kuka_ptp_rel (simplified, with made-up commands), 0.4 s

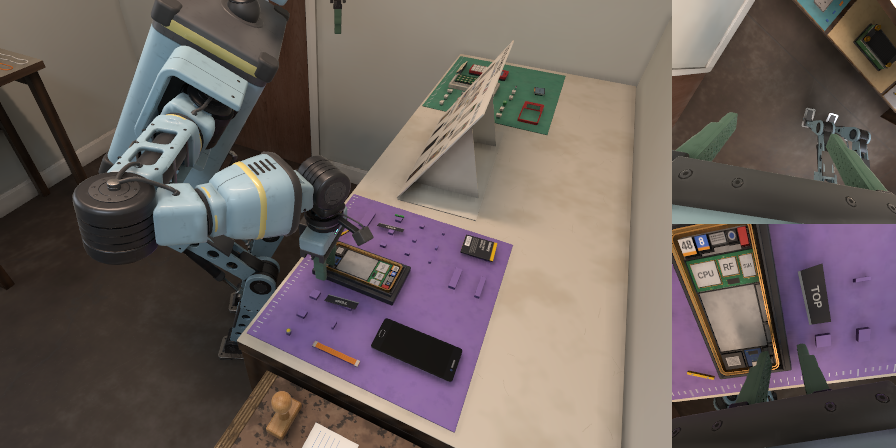R joints 87 102 -63 135 -91 79 -122, 315 -434 33, 1 1 -100, -40 -92 -1, 32. L joints 48 103 6 123 113 -102 35, 345 429 208, 0 0 -100, 0 -100 0, 110. Torso joints 331. Base. Camera 332 -1022 689, 0 74 -68, 100 0 0

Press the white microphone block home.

R: PTP_REL {A1 -0.51, A2 0.73, A3 0.19, A4 0.94, A5 -0.34, A6 -0.40, A7 10.66}
R: GRIP(32.4)
L: PTP_REL {A1 0.09, A2 -0.04, A3 -0.04, A4 0.02, A5 -0.01, A6 -0.04, A7 0.01}
